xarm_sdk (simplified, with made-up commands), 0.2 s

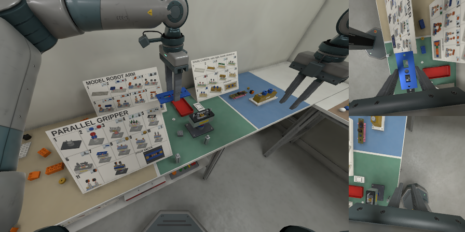R 500 -440 307, 0 0 -100, -91 -42 0, 28. L 551 4 316, 0 0 -100, 90 43 0, 58. Base. Head 0 46. Camera 136 -2 613, 69 0 -72, 0 -100 0
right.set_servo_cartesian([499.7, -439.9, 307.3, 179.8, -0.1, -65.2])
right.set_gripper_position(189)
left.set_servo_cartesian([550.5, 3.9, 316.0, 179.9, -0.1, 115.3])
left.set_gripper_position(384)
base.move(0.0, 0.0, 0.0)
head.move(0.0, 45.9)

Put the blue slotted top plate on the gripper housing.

right.set_servo_cartesian([499.6, -440.4, 307.0, 179.7, -0.1, -65.2])
left.set_servo_cartesian([550.4, 3.3, 316.4, 179.9, 0.0, 115.3])
left.set_gripper_position(317)
base.move(24.7, -52.0, 0.0)
